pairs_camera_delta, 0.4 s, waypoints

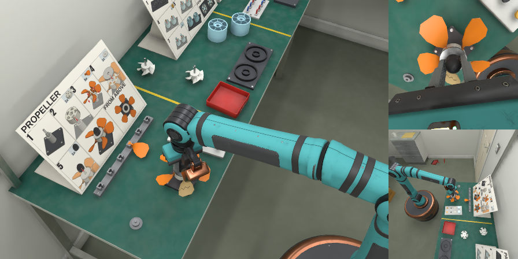R -37 113 1180, -3 58 82, 89 -35 29, 31. Camera 1920, 2 -58 -81

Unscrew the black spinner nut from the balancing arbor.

position x=+0 y=+1 z=+0 rotation rx=+0.1 ry=+0.0 rz=+0.0 grip=+17
